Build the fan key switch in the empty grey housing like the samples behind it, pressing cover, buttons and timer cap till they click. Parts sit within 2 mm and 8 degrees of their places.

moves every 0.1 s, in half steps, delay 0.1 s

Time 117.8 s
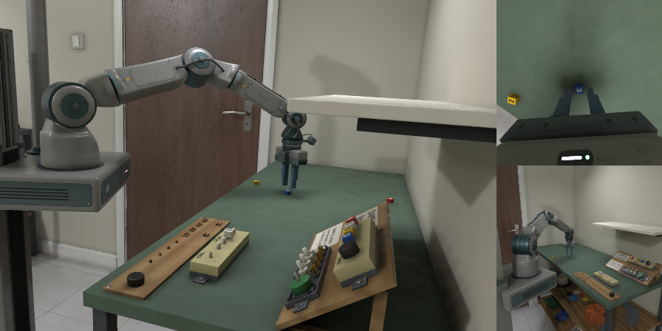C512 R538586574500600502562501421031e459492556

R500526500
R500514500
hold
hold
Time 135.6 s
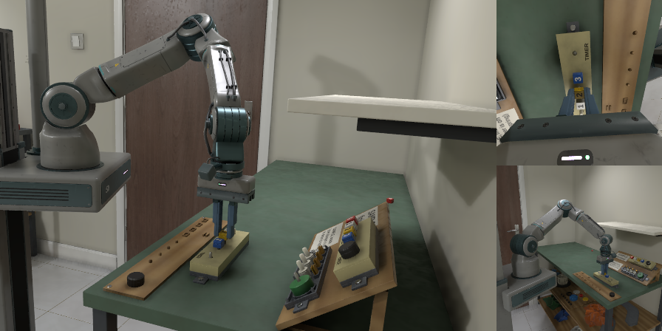C512 R492580444501600501405500530018e466473513

R500508500
R500506500
hold
hold
R500508500
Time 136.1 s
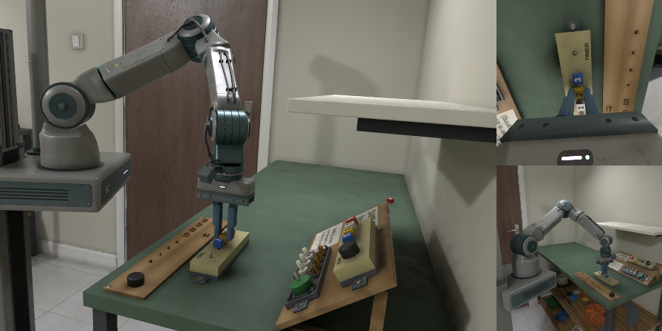C512 R492581444501600501405500530018e466474513

R500514500
R500518500
R500522500
hold
hold
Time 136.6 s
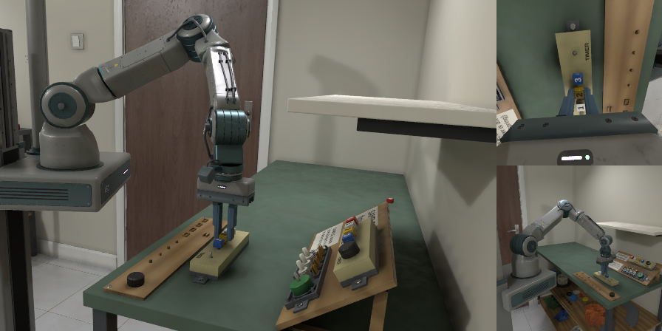C512 R492582445501600501405501530018e467474512

R500512500
R500504500
R500500500
R500496500e502502505
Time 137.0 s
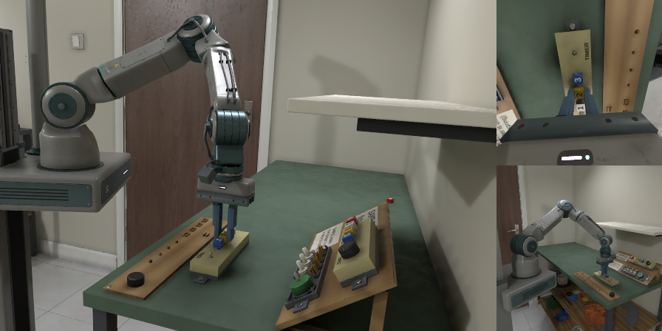C512 R492582445501600501405500530018e466474512

hold
hold
hold
R500500500
